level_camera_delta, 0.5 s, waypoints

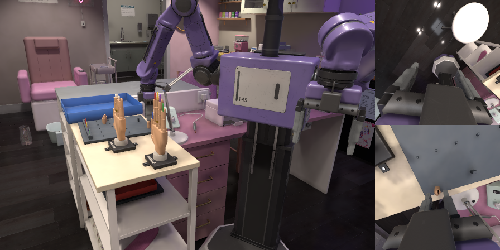R -169 405 1197, 0 100 0, -31 0 95, 30. L 293 230 537, 0 100 0, -86 0 51, 94. Base. Camera 475, 1 35 94, 100 -2 0

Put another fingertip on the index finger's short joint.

R499534501500499500500 B500500500
